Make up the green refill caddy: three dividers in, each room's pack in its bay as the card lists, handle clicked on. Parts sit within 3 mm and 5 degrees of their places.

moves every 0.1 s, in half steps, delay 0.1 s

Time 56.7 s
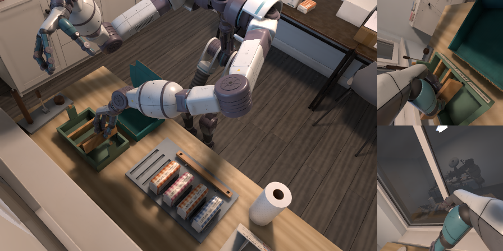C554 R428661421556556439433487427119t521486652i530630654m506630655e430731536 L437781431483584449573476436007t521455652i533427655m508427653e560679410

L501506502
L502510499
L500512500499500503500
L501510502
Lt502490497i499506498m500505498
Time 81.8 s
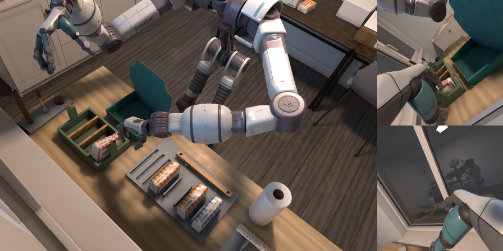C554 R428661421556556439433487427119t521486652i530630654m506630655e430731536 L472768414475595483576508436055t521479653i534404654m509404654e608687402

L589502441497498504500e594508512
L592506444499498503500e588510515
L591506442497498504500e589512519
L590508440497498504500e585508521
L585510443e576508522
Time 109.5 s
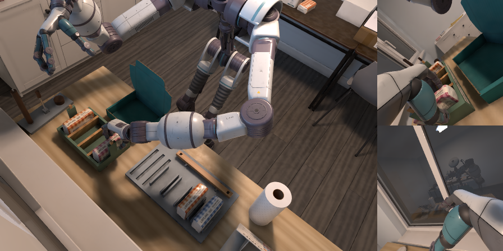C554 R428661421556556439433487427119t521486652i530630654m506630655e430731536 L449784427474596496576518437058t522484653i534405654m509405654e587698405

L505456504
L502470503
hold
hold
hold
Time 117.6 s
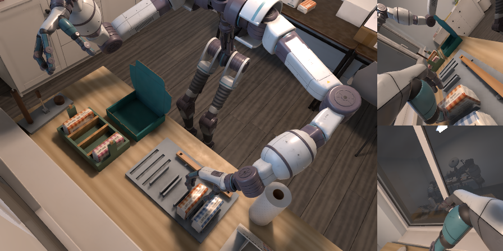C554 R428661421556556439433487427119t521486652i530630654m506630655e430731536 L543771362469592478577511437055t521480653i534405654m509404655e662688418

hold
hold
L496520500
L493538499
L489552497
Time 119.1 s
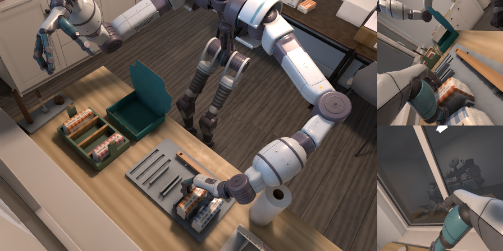C554 R428661421556556439433487427119t521486652i530630654m506630655e430731536 L540786361469593478577511437046t521475653i534409654m509409655e656694415

Lt500496500i500504500m500506500
Lt500496500i500504500
Lt500499500i500501500m500502500
Lt501494499i499504500m500503499
Lt501489498i499506499m500505498
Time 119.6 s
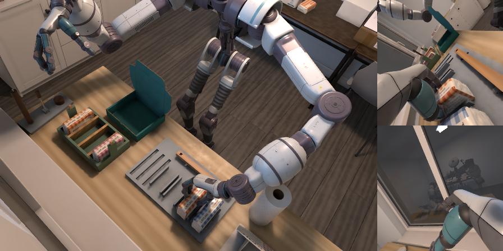C554 R428661421556556439433487427119t521486652i530630654m506630655e430731536 L540786361469593478577511437040t521473654i534413655m509413655e656694415

Lt501488498
L500498500i500506499m499505499
L498484501e502488499
L497468502t500493498i500505499m500504499e504480500
L497452502500498500500t500494499
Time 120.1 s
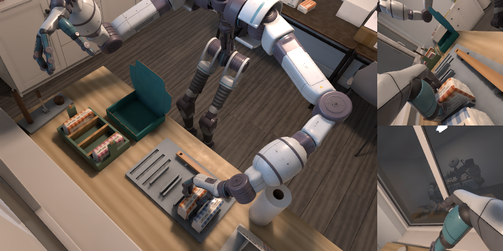C554 R428661421556556439433487427119t521486652i530630654m506630655e430731536 L540783361469592478577511437030t522467653i534417655m509417654e657692415

L497446502t500496499i500503499m500502499
L497450502500498500500t500498500m500501500
L498464501t500498500i500502500
L498480501t500499500
Li499502500
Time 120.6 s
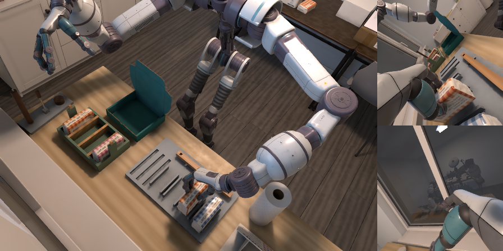C554 R428661421556556439433487427119t521486652i530630654m506630655e430731536 L539773362469592477578511438031t522468653i534417655m509417654e659689416

hold
hold
Lt500498500m500501500
hold
Li500502500
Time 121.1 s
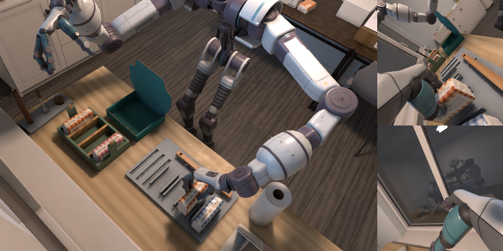C554 R428661421556556439433487427119t521486652i530630654m506630655e430731536 L539772362469592477578511438033t521470654i533417655m509417655e659689416

hold
hold
hold
L485486511
L467470523
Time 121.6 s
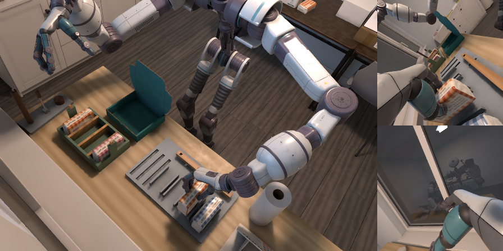C554 R428661421556556439433487427119t521486652i530630654m506630655e430731536 L539772362469593478578511438033t521470654i534416655m509417655e659689416

L445452537e486482492
L431440545e480478488
L423434550e474476487
L422434553e469478485
L422432553e466478485
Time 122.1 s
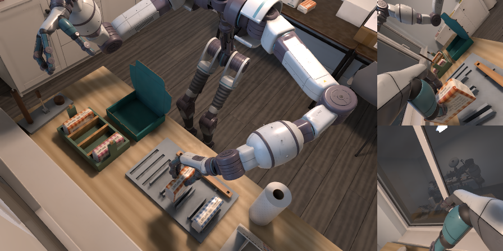C554 R428661421556556439433487427119t521486652i530630654m506630655e430731536 L523759373469592477578511438033t521470654i534417655m509417655e655685414

L422434553e461478483
L418440555e455478481
L414446555e448476481
L410460560501500502500e438478479
L406466562e434476480
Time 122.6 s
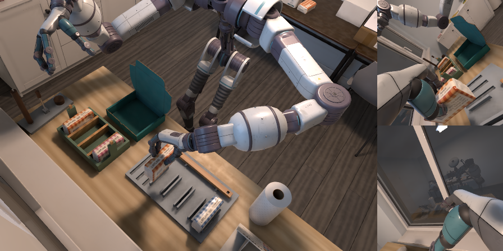C554 R428661421556556439433487427119t521486652i530630654m506630655e430731536 L501744386469593478578511438033t521470654i534417655m509417655e644679409

L405482564e425480480
L404492562e421484482
L402494562e413482484
L404500562e408482487
L404500562e408482492
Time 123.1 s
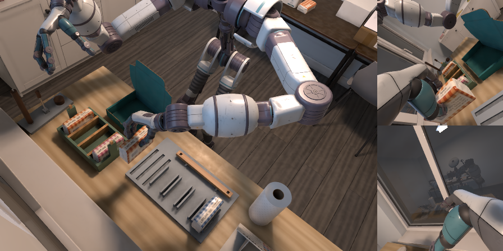C554 R428661421556556439433487427119t521486652i530630654m506630655e430731536 L476740402469593478578512438033t521470654i534417655m509417655e623674404

L402498562e406482495
L405506564498500501500e399482499
L405516564e395486504
L407528559e399492508
L412546556
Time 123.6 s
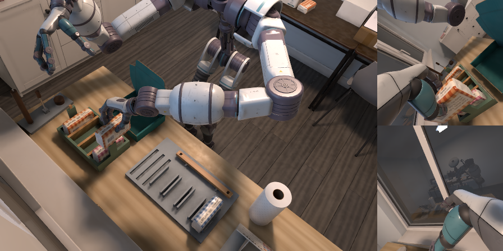C554 R428661421556556439433487427119t521486652i530630654m506630655e430731536 L450742418469592478578511438033t521470654i534417655m509417655e598669403

L423568550
L433580544e416524514
L443586537e422528516
L451586532
L471576521
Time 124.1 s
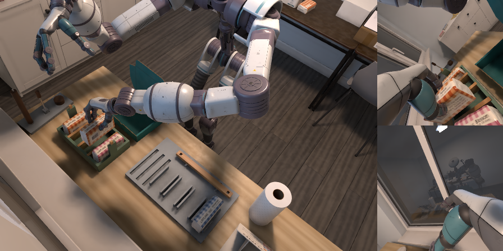C554 R428661421556556439433487427119t521486652i530630654m506630655e430731536 L431760430469593478578512438033t521470654i534417655m509417655e574673406

L489556509
L499532498
hold
hold
hold
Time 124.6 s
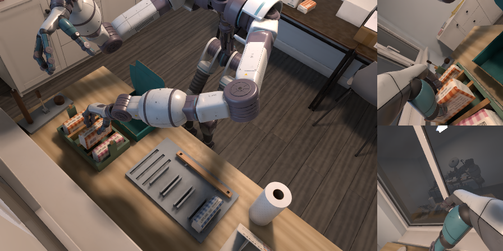C554 R428661421556556439433487427119t521486652i530630654m506630655e430731536 L429770432468592478578512438033t521470654i534417655m509417655e567681408

hold
hold
L502500499
hold
hold
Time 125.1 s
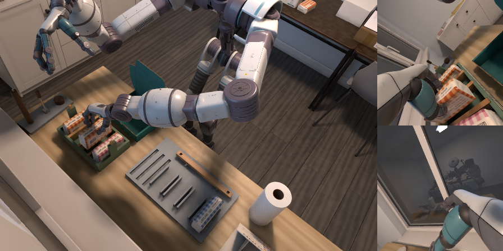C554 R428661421556556439433487427119t521486652i530630654m506630655e430731536 L429770432468592478578512438033t521470654i534417655m509417655e568681408

hold
L502516503500498500500
L505532504e492506502
L504548503e490518503
L500550500e491526505
L502554499e491532505
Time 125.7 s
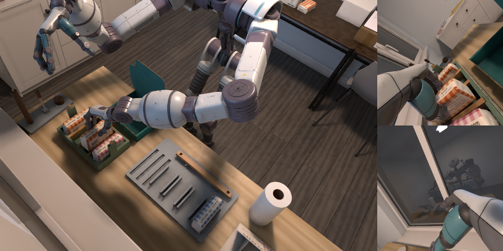C554 R428661421556556439433487427119t521486652i530630654m506630655e430731536 L429776432468592478578512439033t521470654i534417655m509417655e567683408

L502548499e491528505
L500540500500500500500e493524504
L500528500
L502514499t500499500i500499500m500498500
Lt500504500i500494500m500494500
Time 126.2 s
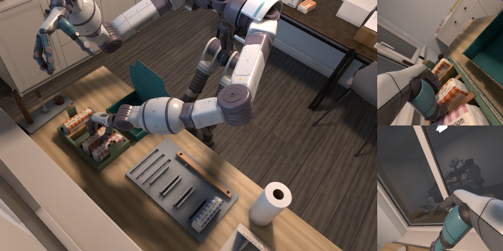C554 R428661421556556439433487427119t521486652i530630654m506630655e430731536 L429788432469592478578512439033t521470654i534417655m509417655e565690409

L503502498t500507500i500491500m500491500
L503502496t500507499i500492499m500492499
L503500496t500505499
L503500496t501504500m500498500
Lt501504500
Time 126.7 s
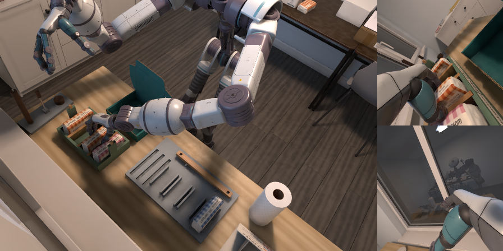C554 R428661421556556439433487427119t521486652i530630654m506630655e430731536 L430788432469592478578512439048t521476653i534407654m509407654e565690409

L502496499
L502478499
L501456497
L499446498e507466496
L500450500t500500501i500501500e505466497
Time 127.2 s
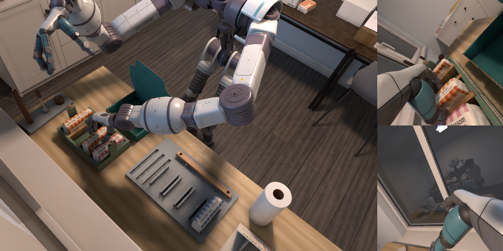C554 R428661421556556439433487427119t521486652i530630654m506630655e430731536 L430784431469592478578512439052t522479653i534406654m509406654e567688408

L499470503t500499500
L501490502t500498500
hold
hold
hold
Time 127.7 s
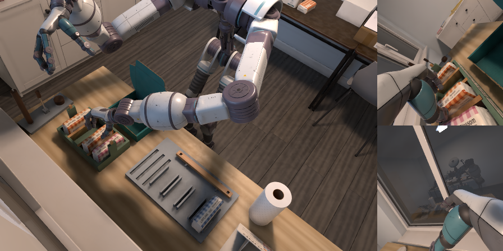C554 R428661421556556439433487427119t521486652i530630654m506630655e430731536 L430777432469592478578512439051t522478653i534407654m509406654e568683408

L500500500
hold
hold
hold
L508480493t500502500i500497500m500498500
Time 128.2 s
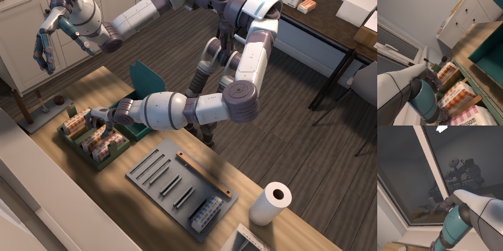C554 R428661421556556439433487427119t521486652i530630654m506630655e430731536 L430777432469592478578512439051t522478653i534407654m509406654e568683408

L519456485501500497500
L537432472
L553422464503500496500e570468482
L563416453e579468481
L569418450504500495500e581474485
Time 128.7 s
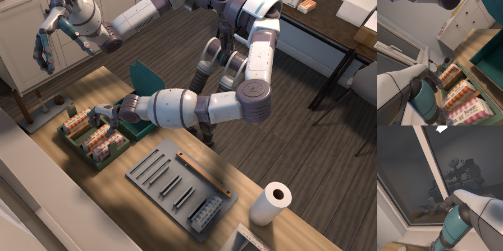C554 R428661421556556439433487427119t521486652i530630654m506630655e430731536 L439762425470593478578511439055t522479653i534404654m509405654e577678405

L575432446504500495500e589484487
L582444441506502494500e591492491
L590466436506502494500e590504493
L595478433506502494500e592510497
L598492434506500494500e594518500
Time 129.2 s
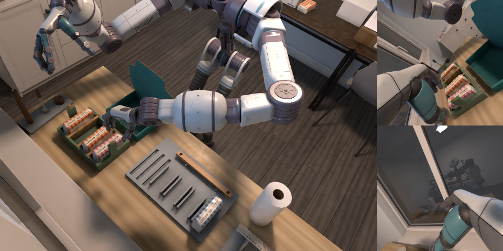C554 R428661421556556439433487427119t521486652i530630654m506630655e430731536 L460748411473595482578510439055t522479653i534404654m509405654e600674402

L598498434506500494500e584518503
L598500434506502494500e582516507
L598502434506502494500e578514509
L598500434506502494500e575512511
L598504434508500493500e569510512
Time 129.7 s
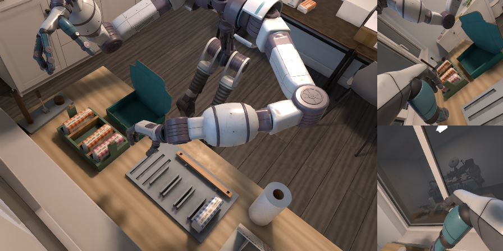C554 R428661421556556439433487427119t521486652i530630654m506630655e430731536 L486747395476596486578510438055t522479653i534404654m509405654e623678404

L597502432506500494500e563506515
L598506434506502494500e559508515
L598512434506502494500e552508515
L599526436506502494500e544512512
L594528434506500494500e539510513
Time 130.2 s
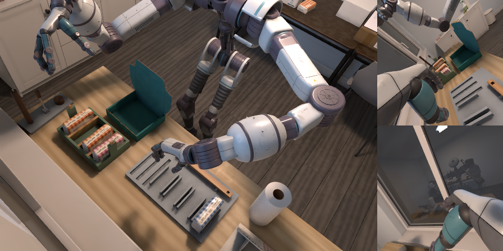C554 R428661421556556439433487427119t521486652i530630654m506630655e430731536 L512749379480598492578511438055t522479653i534404654m509405654e639681408

L592538435506500494500e528514509
L591544438506500494500e523516508
L588546440504502495500e521514509
L589550441503502494500e516516507
L589550441503500494500e509516504
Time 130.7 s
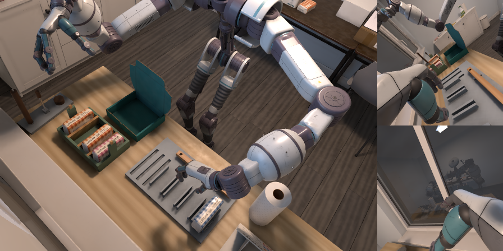C554 R428661421556556439433487427119t521486652i530630654m506630655e430731536 L536759363483598497577511437055t522479653i534404654m509405654e647684411

L586546441504500495500e504514503
L580546446504500495500e497516499
L562536456e497514499
L544526468503502496500e492508498
L523512483
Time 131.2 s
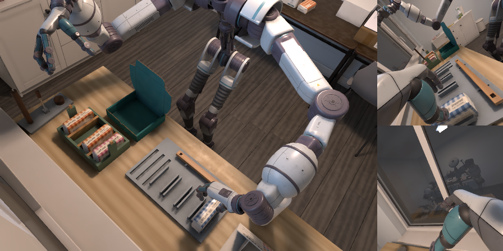C554 R428661421556556439433487427119t521486652i530630654m506630655e430731536 L556770350486599500577511437055t522479653i534404654m509405654e649689411

hold
L500500500
hold
hold
hold
L501520497499496498500
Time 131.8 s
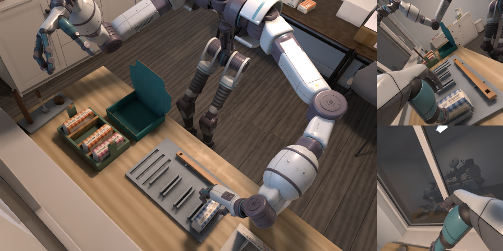C554 R428661421556556439433487427119t521486652i530630654m506630655e430731536 L558771349487599501577511437055t522480653i534404654m509405654e648689411

L501538497499494498500
L498550497
L493550495498498501500
L488546495
L491540496
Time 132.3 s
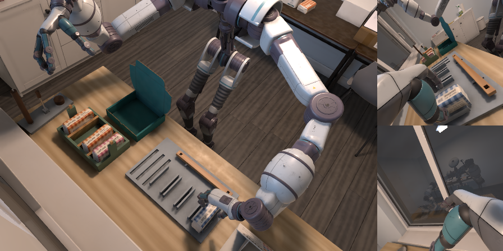C554 R428661421556556439433487427119t521486652i530630654m506630655e430731536 L558780348488599500579510439055t522480653i534404654m509405654e646693411

L495524498
hold
hold
Lt500498500i500501500m500502500
L500500500t500494500i500505500m500505500
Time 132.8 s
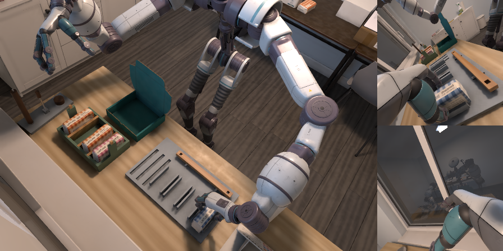C554 R428661421556556439433487427119t521486652i530630654m506630655e430731536 L557786347488599500579510439055t522479653i534404654m509404654e643696410

Lt500491500i500508500m500509500
Lt499495500i500510500m500505500
Lt499496500i500504500m500505500
Lt500496500i500504500m500505500
Li500503500
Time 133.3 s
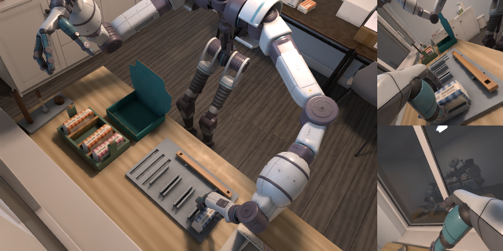C554 R428661421556556439433487427119t521486652i530630654m506630655e430731536 L556786347488599500579510439042t521474653i534413655m509411655e643696410

Lt500499500i499500500m500501500
Lt500495499i499502500m499503499
Lt501491498i499504499m499505498
L500498500t501488498i500506499m499507498
L500484500m500506498e502486499
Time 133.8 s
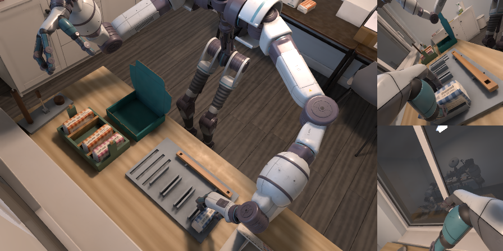C554 R428661421556556439433487427119t521486652i530630654m506630655e430731536 L557786347488599500579510439037t521471653i533414655m509413655e643696410

L498468501
L496452500500498500500i500504500m500505499
L496448505t500493499
L497450502500498500500i500504499m500505499
L497462502t500494499
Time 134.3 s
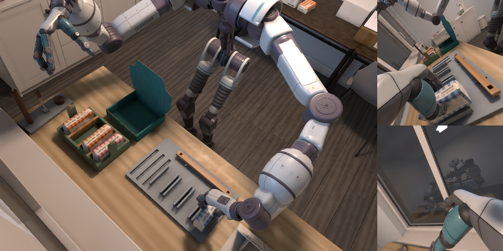C554 R428661421556556439433487427119t521486652i530630654m506630655e430731536 L556778348488599500579510440030t522467653i534417655m509417654e646692410

L498480501t500496499
Lt500497500i500502500m500503500
Lt500498500i500501500m500502500
Lt500498500
hold
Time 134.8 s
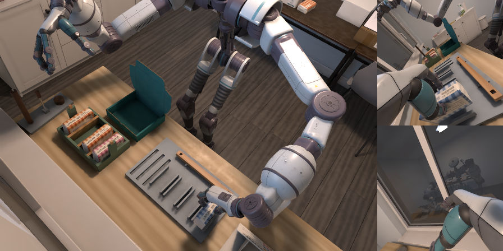C554 R428661421556556439433487427119t521486652i530630654m506630655e430731536 L555772348488599500580510440031t522469654i534417654m509417655e647690411

hold
hold
hold
L480494513t500497499
L459488530e496488497
L435480548e493486495
